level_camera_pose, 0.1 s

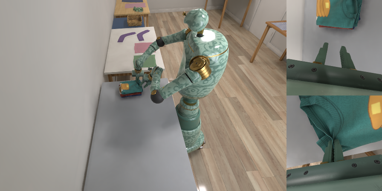R -98 1065 1291, -12 99 -1, -98 -13 -14, 3. L -37 956 1097, -57 81 14, 82 57 4, 32. Base. Camera 1135, -2 70 71, 100 4 0
R475766573488599499402487486003 L491739524443581514582557504032 B500500500

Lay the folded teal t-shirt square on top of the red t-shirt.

R477766573481598498403481486006
